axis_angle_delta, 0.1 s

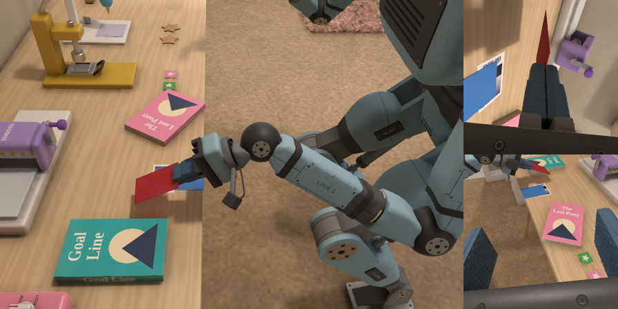R 505 -219 1056, 31 93 -20, 94 -28 19, 94. L 622 298 846, 90 7 -43, 43 3 90, 0. Camera 563 852 1434, -5 -72 -69, -100 4 4

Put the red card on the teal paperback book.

right position: 0.0 0.0 0.0
left position: 2.9 4.0 0.4; rotation: -0.06 0.77 0.64 3.6
